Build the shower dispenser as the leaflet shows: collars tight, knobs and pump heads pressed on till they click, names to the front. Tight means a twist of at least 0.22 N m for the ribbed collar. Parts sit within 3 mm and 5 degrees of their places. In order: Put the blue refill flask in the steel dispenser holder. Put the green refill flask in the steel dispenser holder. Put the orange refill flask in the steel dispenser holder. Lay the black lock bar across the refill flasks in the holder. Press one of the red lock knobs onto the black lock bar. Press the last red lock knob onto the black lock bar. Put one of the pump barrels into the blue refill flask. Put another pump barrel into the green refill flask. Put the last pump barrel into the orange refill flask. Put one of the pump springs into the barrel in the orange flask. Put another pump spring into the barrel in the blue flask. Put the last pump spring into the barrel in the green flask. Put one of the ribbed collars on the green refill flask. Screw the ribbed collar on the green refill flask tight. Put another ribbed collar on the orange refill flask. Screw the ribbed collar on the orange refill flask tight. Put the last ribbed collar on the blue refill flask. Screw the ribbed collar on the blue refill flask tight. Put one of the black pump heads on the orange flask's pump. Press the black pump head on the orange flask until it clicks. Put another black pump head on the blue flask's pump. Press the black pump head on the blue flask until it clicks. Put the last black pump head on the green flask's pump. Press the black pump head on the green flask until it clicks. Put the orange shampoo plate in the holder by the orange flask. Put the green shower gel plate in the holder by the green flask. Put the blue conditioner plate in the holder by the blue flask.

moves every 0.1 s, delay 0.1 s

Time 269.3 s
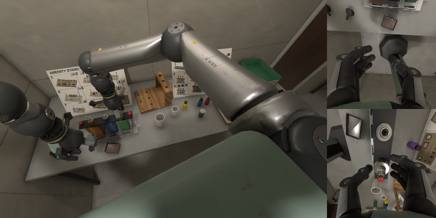C554 R443640343500600500464500593044t500469645i523529647m500530647r477529646e513545340 L428621289500600500597500522030t500525645i523470647m500478647r477470646e375518248 E474555

R501497500500477500500
R502495500500456500500e496484497
R503496499500447500500
R502498499499445501500
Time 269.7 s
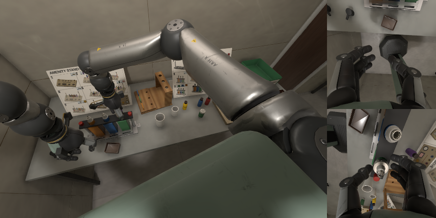C554 R443639344500600500427500568043t500469645i523529647m500530647r477529646e512540339 L428621288500600500597500522030t500525645i523470647m500478647r477470646e375518248 E474555

R502499499499445500500
R502499501500445500500e493485494
R501499500500444501500
R501499500499445501500
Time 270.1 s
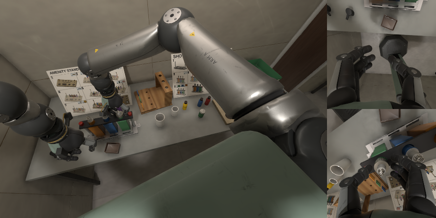C554 R443639344500600500400500492043t500469645i523529647m500530647r477529646e511534337 L428621289500600500597500522030t500525645i523470647m500478647r477470646e375519248 E474555

R502499500499445500500e492485492
R502499500500446500500
R501499500500445501500
R501499500500444501500e495496496
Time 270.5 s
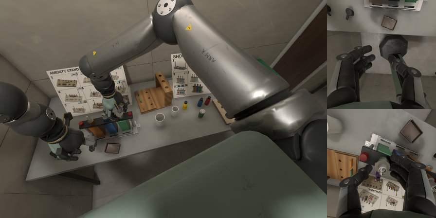C554 R443639344500600500439500421043t500469645i523529647m500530647r477529646e508528334 L428621289500600500597500522030t500525645i523470647m500478647r477470646e375519248 E474555

R501499500500445500500e498501499
R501499500499446500500e499503500
R501499499499444500500e499503500
R501499499500445501500e499505501
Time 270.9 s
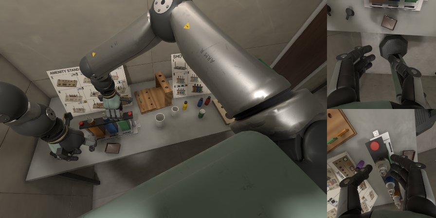C554 R443639344500600499518499402043t500469645i523529647m500530647r477529646e508528334 L428621289500600500597500522030t500525645i523470647m500478647r477470646e375519248 E474555

R501499499500445501500e499502500
R502500499500445500500e498501499
R501499499500445500500e498502499
R501499498499445501500e498501499
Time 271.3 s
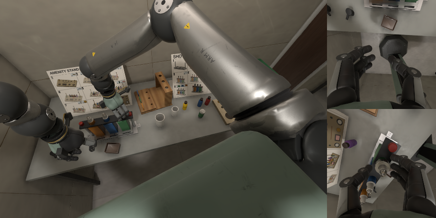C554 R443639344500600500579500439043t500469645i523529647m500530647r477529646e508528334 L428621289500600500597500522030t500525645i523470647m500478647r477470646e375519248 E474555

R501499498499445501500e498500499
R502499499500445500500e498501499
R502499499500445500500e499503500
R501499499499444501500e499502500
